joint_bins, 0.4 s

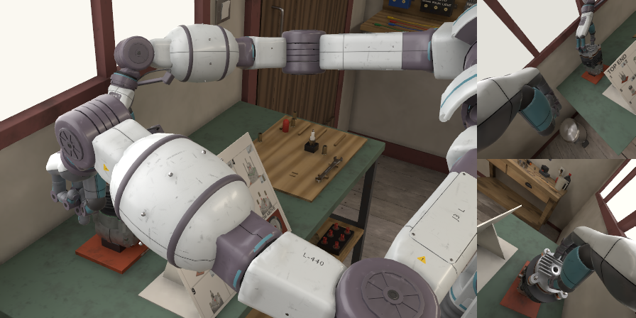R joints 87 16 -70 60 93 -67 -42, 835 74 266, 0 0 -100, 18 98 1, 47, tips 21 23 153, 30 90 154, 6 91 155. L joints 78 74 -53 97 92 -68 -10, 678 473 405, 0 0 -100, -87 50 0, 0, tips 30 -55 100, 26 -61 154, 8 -55 93. Torso joints 547. Base. Camera 178 1207 1038, 25 -82 -51, -95 -31 3

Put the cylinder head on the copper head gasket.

128 128 127 129 126 129 128 68 128 128 128 128 128 128 128 128 128 128 128 128 128 128 128 128 0 128 128 128 128 128 128 128 128 128 128 128 128 128
